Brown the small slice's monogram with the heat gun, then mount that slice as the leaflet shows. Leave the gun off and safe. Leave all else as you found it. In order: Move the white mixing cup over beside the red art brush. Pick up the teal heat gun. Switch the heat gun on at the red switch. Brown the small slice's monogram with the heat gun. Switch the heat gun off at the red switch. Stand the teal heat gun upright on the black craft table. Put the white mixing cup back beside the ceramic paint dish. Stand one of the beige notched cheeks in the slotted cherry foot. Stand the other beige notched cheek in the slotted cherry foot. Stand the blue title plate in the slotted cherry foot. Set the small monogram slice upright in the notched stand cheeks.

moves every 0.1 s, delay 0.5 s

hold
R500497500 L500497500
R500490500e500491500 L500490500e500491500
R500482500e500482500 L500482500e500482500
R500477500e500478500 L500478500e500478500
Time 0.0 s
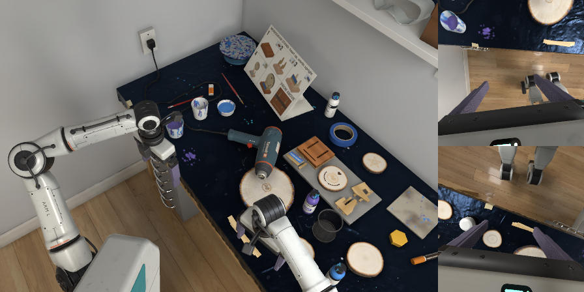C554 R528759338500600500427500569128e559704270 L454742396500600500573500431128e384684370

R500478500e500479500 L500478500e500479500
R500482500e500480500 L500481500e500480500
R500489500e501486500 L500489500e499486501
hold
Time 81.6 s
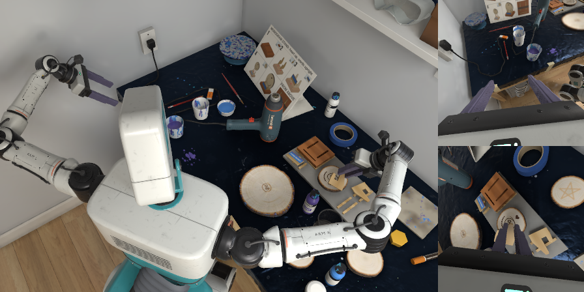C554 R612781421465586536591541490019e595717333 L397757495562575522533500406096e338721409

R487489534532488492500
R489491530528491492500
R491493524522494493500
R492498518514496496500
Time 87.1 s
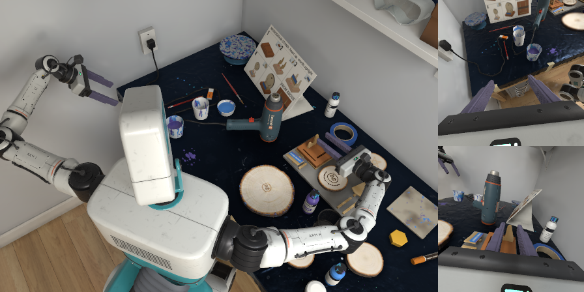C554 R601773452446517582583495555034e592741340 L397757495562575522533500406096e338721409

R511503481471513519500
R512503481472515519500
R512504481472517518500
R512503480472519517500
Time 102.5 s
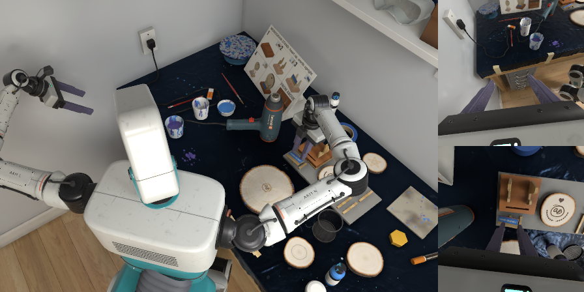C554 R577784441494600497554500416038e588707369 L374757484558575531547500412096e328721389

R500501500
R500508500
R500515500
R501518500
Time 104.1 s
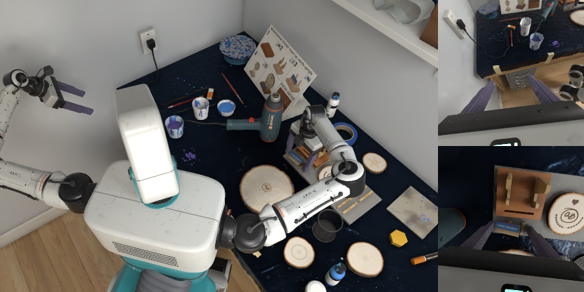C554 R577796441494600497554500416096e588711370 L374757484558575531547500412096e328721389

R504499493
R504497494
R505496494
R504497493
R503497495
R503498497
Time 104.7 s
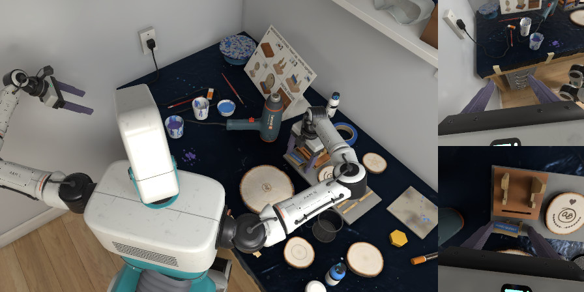C554 R578796439494600497554500416096e589712368 L374757484558575531547500412096e328721389

R502499498
R501500498
hold
hold
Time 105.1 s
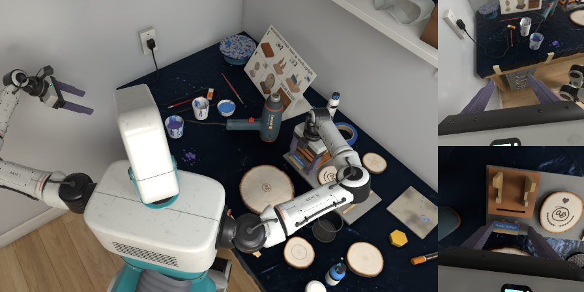C554 R580795436494600497554500416096e590711365 L374757484558575531547500412096e328721389

hold
R500499502495500506500
R500499505491500512500
R499501506490500514500
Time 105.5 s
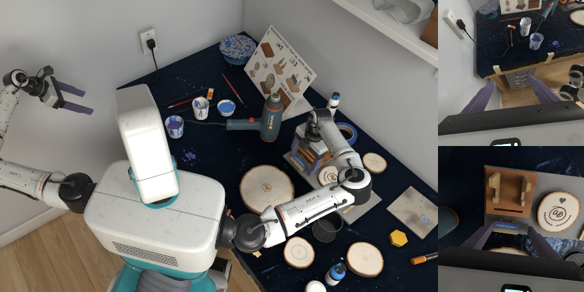C554 R581795435494600497554500416096e590711364 L374757484558575531547500412096e328721389

R499501506491500514500
R499502505493500512500
R499502505494500510500
hold
R500501501499500501500
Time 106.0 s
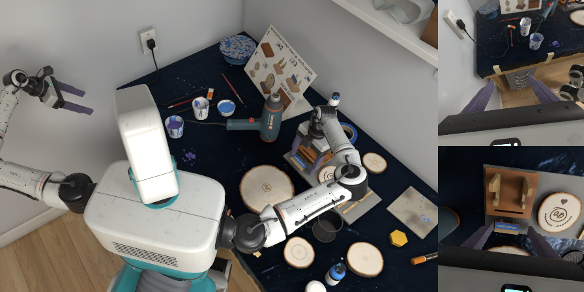C554 R581794437483598488554499416096e587714373 L374757484558575531548500412096e328721389

hold
hold
R500500500
hold
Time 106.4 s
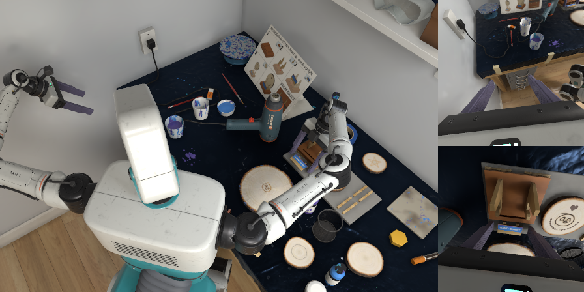C554 R580795439466591478554500416096e580720383 L374757484558576531548500412096e328721389

R500500500500500500460
R500500500500500500460
R500500500500500500460
R500500500500500500460
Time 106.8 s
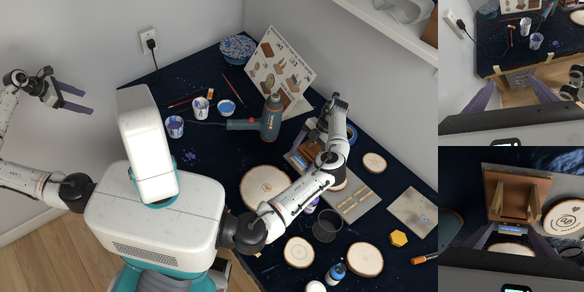C554 R580795439466591478554500416096e580720383 L374757484558575531547500412096e328721389

R500500500500500500460
R500500500500500500490
R500494500500500500490
R501484500500500500490
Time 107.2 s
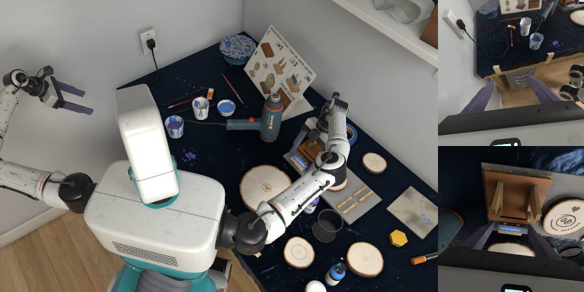C554 R580795439466591478554500416084e580720383 L374757484558575531547500412096e328721389

R502480501503500495500
R503484502509500487500
R504490502513500481500
R505494502516500478500e517476463
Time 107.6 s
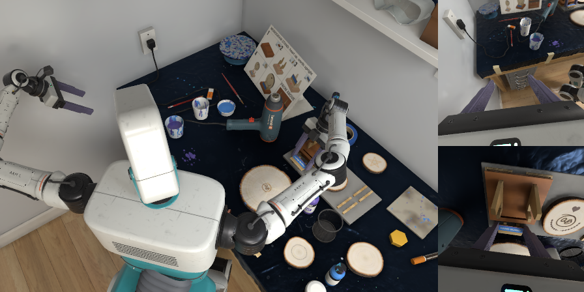C554 R580795439466591478554500416069e580719383 L374757484558575531547500412096e328721389

R505495503518499475500e513480466
R504494503519498472500e510487470
R505493503520499470500
R505491504520499470500e506502485
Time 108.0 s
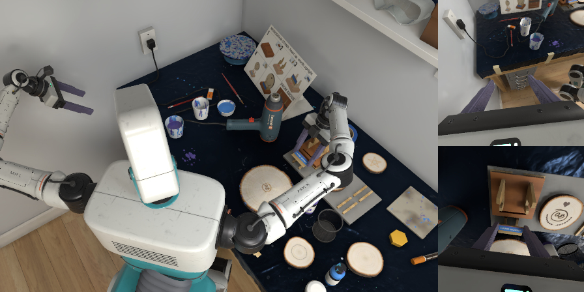C554 R581788439479597486554500416069e586711373 L374757484558575531547500412096e328721389

R505489504520499470500e503507496
R505489504519499471500e501512505
R503489504517499475500e499514511
R503494504512500482500
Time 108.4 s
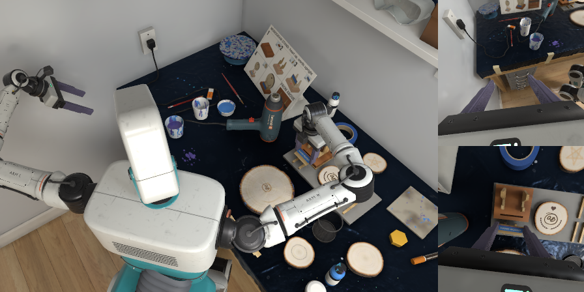C554 R584785441519597513555501417069e591704360 L374757484558575531547500412096e328721389

R505500504508500489500
R507506505504500494500
R508509505
R508510505
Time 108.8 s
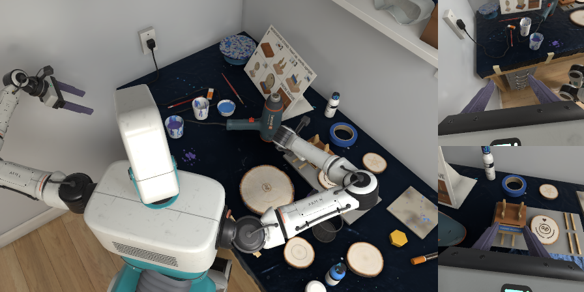C554 R586781442557573539557500418069e592709360 L374757484558575531547500412096e328721390

R506510504
hold
R501502501
hold
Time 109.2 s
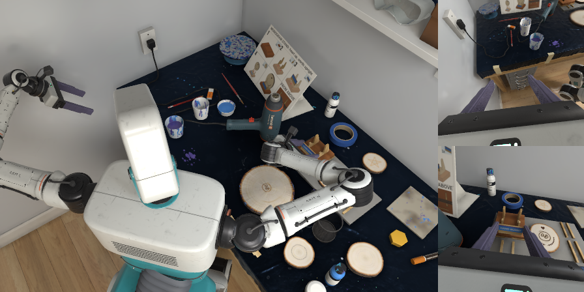C554 R588782444567559546556500417069e591712364 L374757484558575531547500412096e328721389

hold
hold
hold
hold
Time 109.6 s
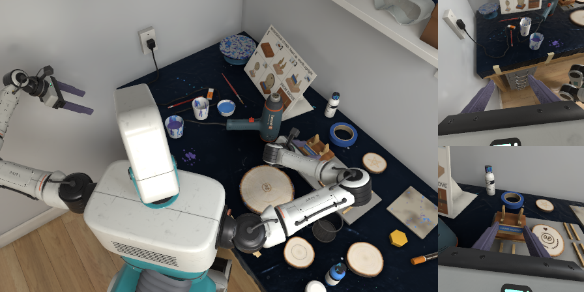C554 R590785445567559546556500417069e591713364 L374757484558575531547500412096e328721389

R500501501
R501502501499499501500
R501502502
R502502502
R501503501
R501502500501500499500
R500502500503500496500
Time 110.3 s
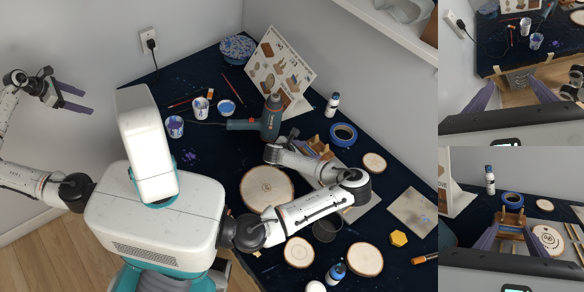C554 R590785446566560546557500418069e591713364 L374757484558575531548500412096e328721389

R499503499505500492500
R498503498507500489500
R498503498508500489500
R497501499505500493500e493505514
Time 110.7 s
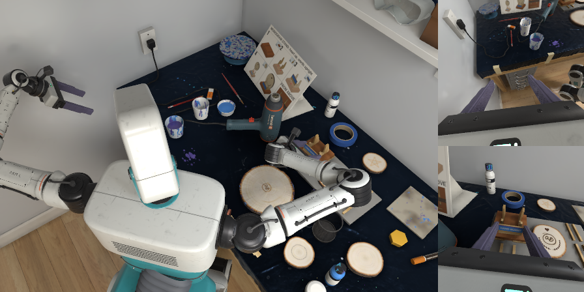C554 R591786446566559546557500418069e591713364 L374757484558575531547500412096e328721389

hold
R500500500500500500500
hold
hold
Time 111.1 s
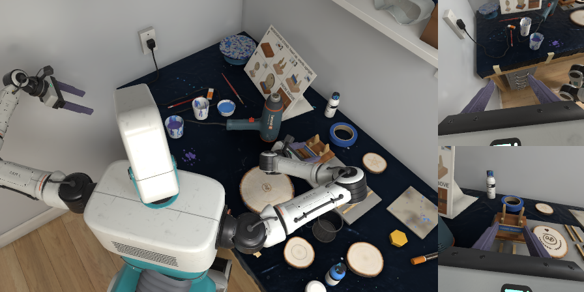C554 R590787445574544551557500418069e589717369 L374757484558575531548500412096e328721389

R500502500
R500504500
R500505500
R500504500
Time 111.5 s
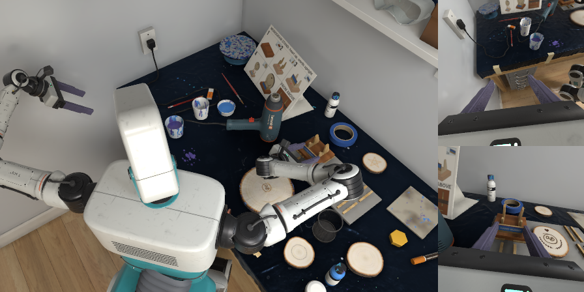C554 R590787445575542552557500418069e588717371 L374757484558575531547500412096e328720389

hold
hold
R500501500500500500540
R500501500500500500540
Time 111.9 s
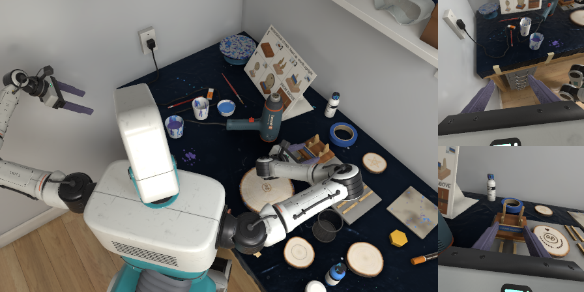C554 R590789445575542552557500418069e588718371 L374757484558575531547500412096e328720389

R500501500500500500540
R500501500500500500540
R500500500500500500532
hold
hold
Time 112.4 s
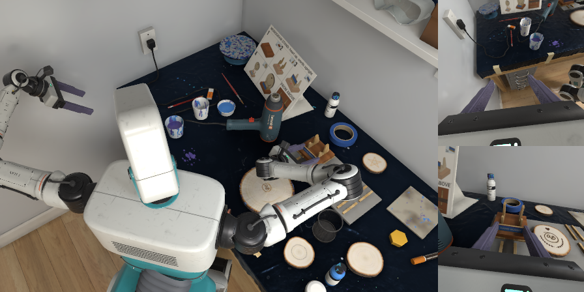C554 R590789445575542552557500418069e588718371 L374757484558575531547500412096e328720389

hold
R496496498
R489491493
R485483489
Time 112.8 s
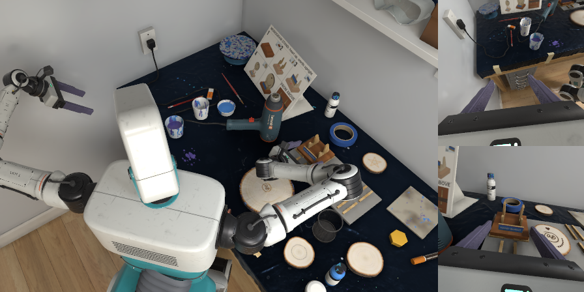C554 R590789445575542552557500418121e588719372 L374757484558575531548500412096e328720389

R486476489499500501500
R494477490494500503500
R505486489486500508500
R514495487479498513500e512481463
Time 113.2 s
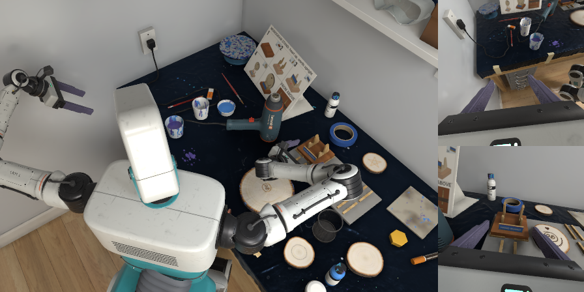C554 R587787444575542552557500418122e588718372 L374757484558575531547500412096e328720389

R520501486474496517500
R522503485471495519500
R521503484471494521500
R520502483473492522500
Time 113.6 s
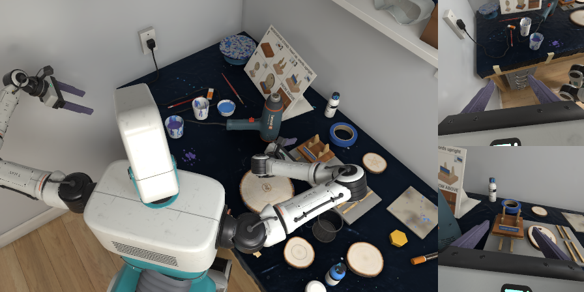C554 R585779439572551547558495418122e590713365 L374757484558575531547500412096e328720389

R520501483474491524500
R520500483475491524500
R518499484477491524500
R517498485480491524500
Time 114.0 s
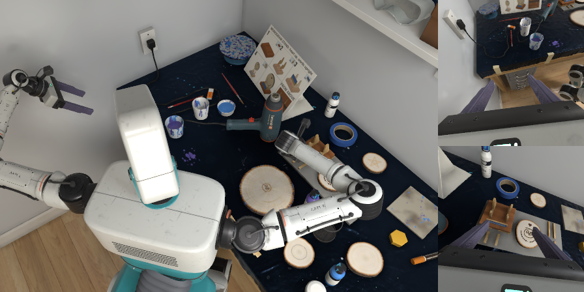C554 R594779432550584523567480428122e594708351 L374757484558575531547500412096e328721389

R516497486483492522500
R513500489487494518500
R508506494491496511500
R505511497495498505500
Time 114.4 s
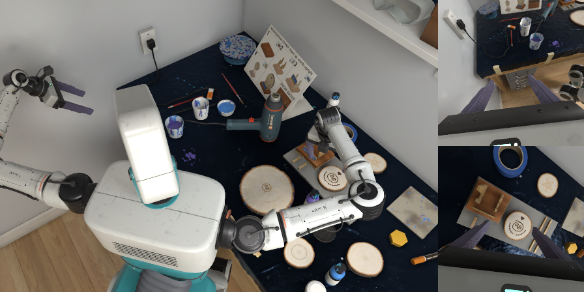C554 R603779425514599493582485445122e593707355 L374757484558575531548500412096e328721389

R503513498498499502500
R502511499
R501506500
hold
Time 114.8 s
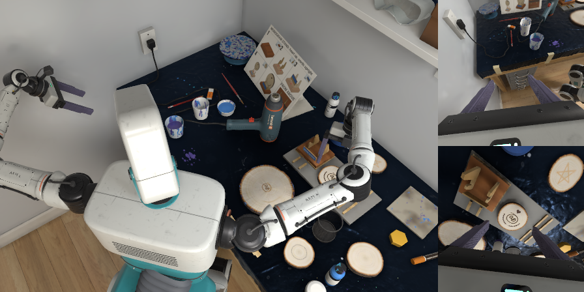C554 R608779421489596475589498455122e589709366 L374757484558575531548500412096e328721389

hold
hold
hold
R500509499
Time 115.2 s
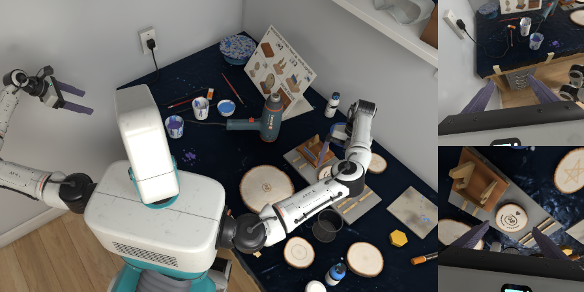C554 R609784420486595472590500456122e588712371 L374757484558575531548500412096e328721389

R499518498
R499520497
R500517498e501504499
R500515499e500503499
R499513500e500503499
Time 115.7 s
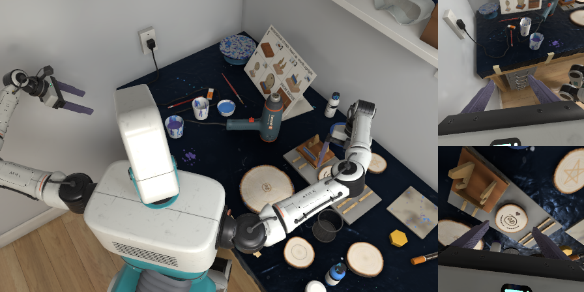C554 R609785420486595472590500456122e588713370 L374757484558575531547500412096e328721389

Re500502499
R500502500
hold
hold
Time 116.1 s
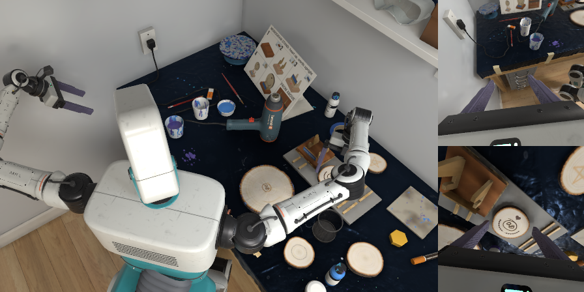C554 R608793419486595472590500456122e588715370 L374757484558575531547500412096e328720389

R500500500500500500460
R500500500500500500460
R500500500500500500460
hold
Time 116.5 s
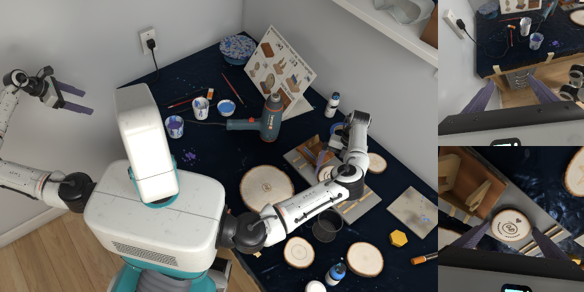C554 R608795419486595472590500456122e588716370 L374757484558575531548500412096e328720389

R500500500500500500460
R500500500500500500490
R500498500500500500490
R500489500501500499490
R499478501501500498500
R497472506504500492500
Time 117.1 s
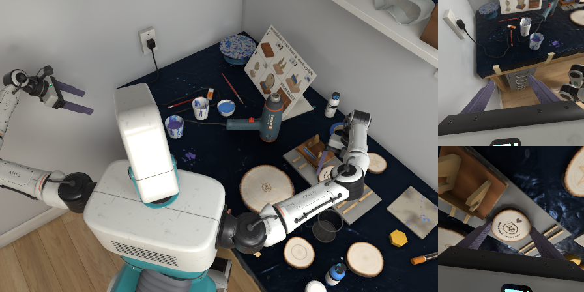C554 R608795419486595472590500456108e588716370 L374757484558575531547500412096e328720389

R495470511508500484500
R493469516513500477500
R491469520516500472500
R489472522518500470500e501484484
R488476523519500470500e498486493
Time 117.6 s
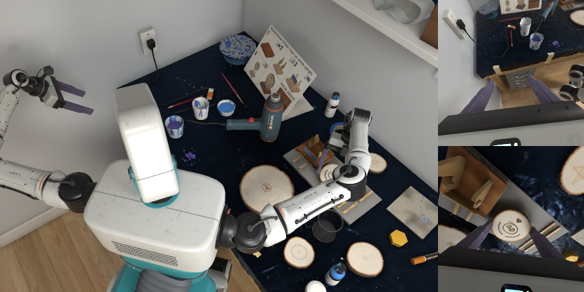C554 R608789419489596473590498456108e590711366 L374757484558575531547500412096e328720389

R488480523520500470500e497493503
R488484524520499470500e496502514
R487490524521498470500
R486494523522498471500
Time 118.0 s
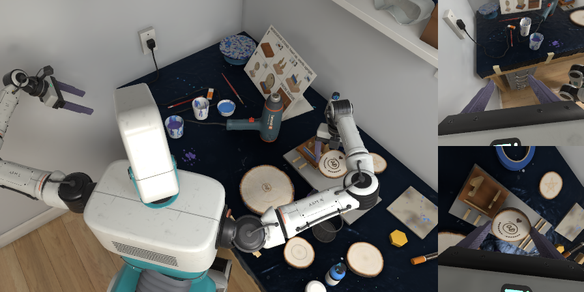C554 R605775427527596494584473453108e592703356 L374757484558575531547500412096e328721389

R486497521521497474500
R488501518518497478500
R494504514513497484500
R501505512508498491500
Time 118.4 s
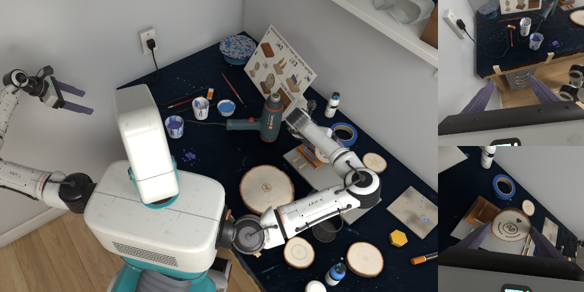C554 R600767437567572520567453442108e590703362 L374757484558575531547500412096e328721390

R507505509504499496500
R509506507
R506504504
hold
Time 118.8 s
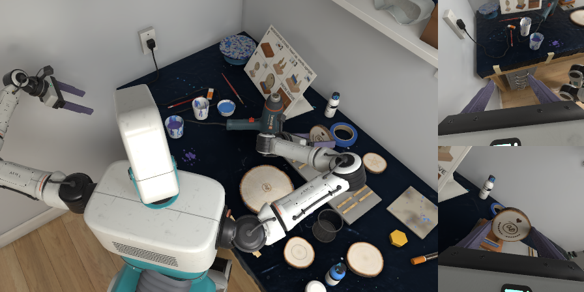C554 R594767446586534538551450431108e584708376 L374757484558576531548500412096e328721390

hold
hold
hold
R501499500500500499500
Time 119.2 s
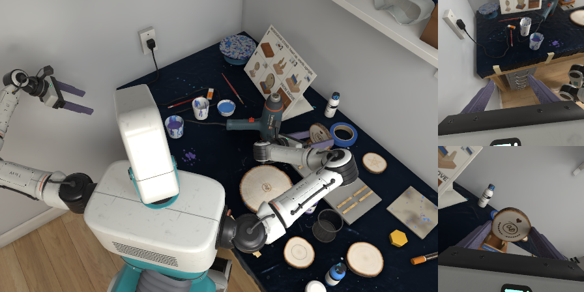C554 R597770449587527541549450429108e583710378 L374757484558575531547500412096e328721390

hold
R500500500
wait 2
R499505500499500500500
R499509500
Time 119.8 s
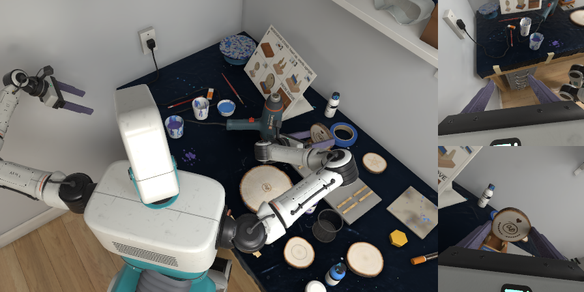C554 R597769450587527541549450429108e583710378 L374757484558575531547500412096e328721389

R499510500499500500500
R499510500
R500509501
R500508500
R500507500
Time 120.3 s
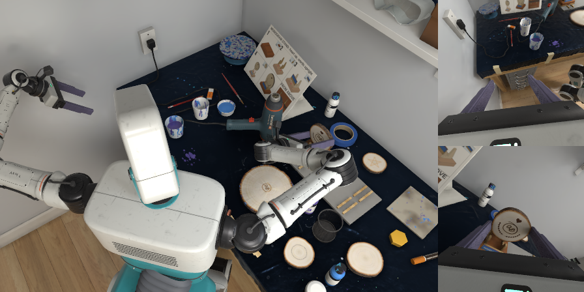C554 R597771450587527541549449429108e583711379 L374757484558575531548500412096e328721389

R500506500e498500503
hold
hold
hold
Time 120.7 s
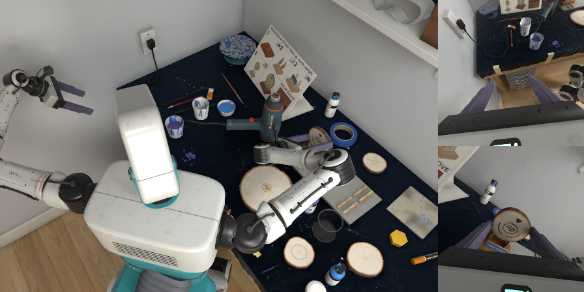C554 R597775450587527541549449429108e582713380 L374757484558575531547500412096e328721389

R500500500499500501511
hold
R499500500500500500500
hold
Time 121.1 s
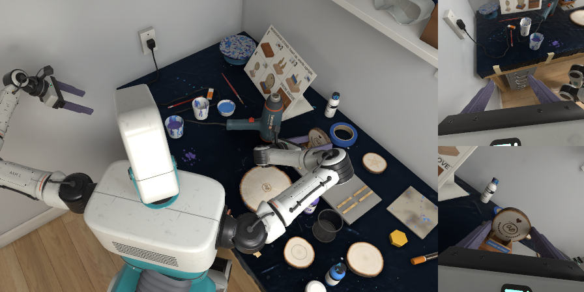C554 R597777450587527541549449429108e581713381 L374757484558575531547500412096e328721389

R495499498
R487495493
R481489490498500502500
R480483490496500506500
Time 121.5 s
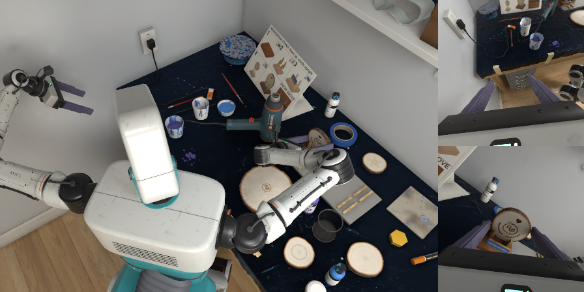C554 R597777450587528541549449430119e582713381 L374757484558575531547500412096e328721389

R481478491494500509500
R483475492492501511500
R487477493492501510500
R491484495495500508500
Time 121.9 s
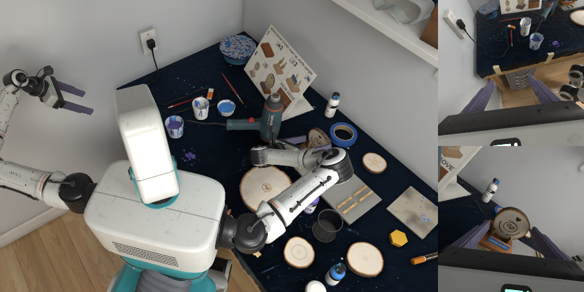C554 R592775447587529541550449430119e581712381 L374757484558575531547500412096e328721389

R495491498497500504500
hold
R500500500500500500500
hold
